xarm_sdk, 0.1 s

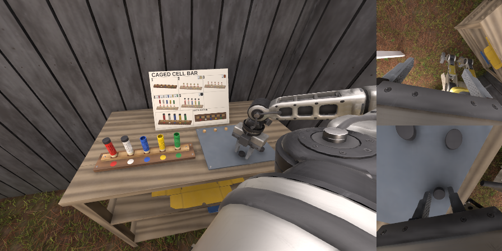R 192 -463 21, 0 0 -100, -100 3 0, 38. L 340 331 318, 0 0 -100, 0 -100 0, 110. Base. Head -44 38. Camera 102 -60 438, 57 -54 -62, -69 -72 0
right.set_servo_cartesian([192.2, -462.7, 21.0, 179.9, 0.0, -91.7])
right.set_gripper_position(296)
left.set_servo_cartesian([339.9, 331.0, 318.5, 180.0, 0.0, 0.0])
left.set_gripper_position(850)
base.move(0.0, 0.0, 0.0)
head.move(-43.9, 38.3)

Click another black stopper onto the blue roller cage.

right.set_servo_cartesian([192.3, -462.6, 21.3, 179.9, 0.0, -91.7])
right.set_gripper_position(2)
base.move(-0.1, 0.0, 0.0)
head.move(-43.8, 38.3)
